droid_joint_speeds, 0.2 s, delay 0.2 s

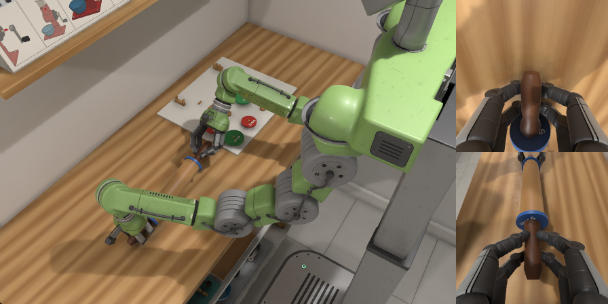R joints -14 -6 57 55 73 -112 55, 518 67 91, 4 62 -78, 100 1 5, 8, tips 19 -10 146, 18 14 145, -18 11 147, -18 -10 146. L joints 28 16 29 57 138 137 -77, 522 384 14, 0 -19 -98, 100 -1 0, 0, tips 18 7 142, 18 -4 142, -18 -5 144, -18 5 143. Torso joints 749. Base. Camera -80 832 1171, 36 -56 -74, -83 -55 1

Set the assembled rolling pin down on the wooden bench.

[0.00, 0.01, -0.01, -0.01, 0.00, 0.00, 0.00, 1.00, 0.000, 0.000, 0.000, 0.000, -0.005, -0.002, 0.000, 0.000, 0.000, 0.000, 0.000, 0.000, 0.00, 0.01, -0.01, -0.01, 0.00, -0.01, 0.01, 0.59, 0.000, 0.067, 0.006, 0.000, -0.066, 0.006, 0.000, -0.039, 0.001, 0.000, 0.038, 0.005, -0.001, 0.000, 0.000, 0.00]
